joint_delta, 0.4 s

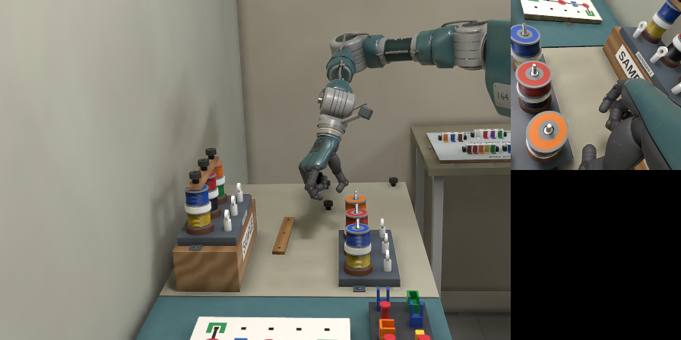R joints 83 62 -101 116 61 -43 55, 506 -127 108, -11 22 -97, 96 27 -5, 30, tips 16 15 108, 16 77 108, 6 43 74, -10 40 66, -21 39 60. Torso joints 701. Base. Camera 1220 1091 620, -38 -87 -30, -91 42 -6

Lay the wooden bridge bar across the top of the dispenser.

R471472517483364384701493t500504498i501497499m500500500r500500499l500501499 B500500500
